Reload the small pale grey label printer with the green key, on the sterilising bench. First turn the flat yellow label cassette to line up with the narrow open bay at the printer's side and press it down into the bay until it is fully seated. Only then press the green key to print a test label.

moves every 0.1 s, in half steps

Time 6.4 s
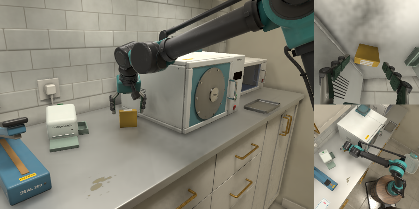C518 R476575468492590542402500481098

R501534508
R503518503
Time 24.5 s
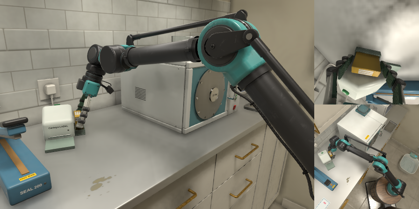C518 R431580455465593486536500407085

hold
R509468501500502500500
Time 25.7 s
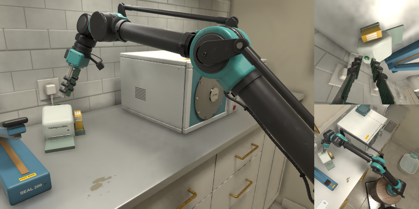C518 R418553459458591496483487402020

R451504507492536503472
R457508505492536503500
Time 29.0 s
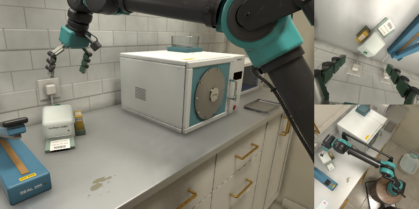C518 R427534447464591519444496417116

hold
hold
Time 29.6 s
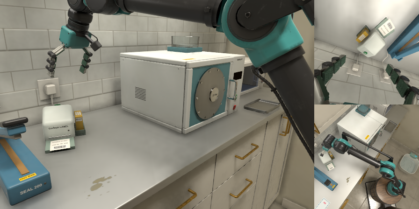C518 R427534447464591519444496417116

hold
hold
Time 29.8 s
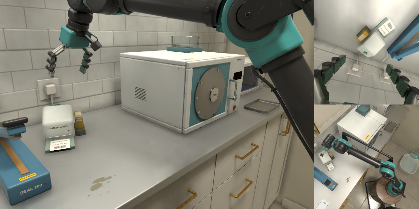C518 R427534447464591519444496417116

done
